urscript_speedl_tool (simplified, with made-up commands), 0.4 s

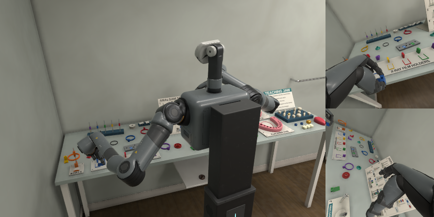R 246 585 1496, 0 100 0, -88 0 48, 96, tips 17 -13 122, 29 106 123, 6 107 125, -18 107 121. L -381 800 1130, 30 95 11, 43 -3 -90, 5, tips 17 -32 123, 25 -61 125, 6 -45 63, -14 -43 56. Base. Camera 1754, -2 40 92, 100 4 0

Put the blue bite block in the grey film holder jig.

right: speedl(in_tool([0.000, 0.000, 0.000, 0.00, 0.00, 0.00]), a=5)
right: rq_move(0)
right: set_thumb([0.000, 0.000, 0.000])
right: set_index([0.000, 0.000, 0.000])
right: set_middle([0.000, 0.000, 0.000])
right: set_ring([0.000, 0.000, 0.000])
left: speedl(in_tool([-0.015, -0.080, 0.003, 0.40, 0.03, -1.09]), a=5)
left: rq_move(255)
left: set_thumb([0.000, 0.000, 0.000])
left: set_index([0.000, 0.000, 0.000])
left: set_middle([0.000, 0.000, 0.000])
left: set_ring([0.000, 0.000, 0.000])
set_base([0.000, 0.000, 0.000])
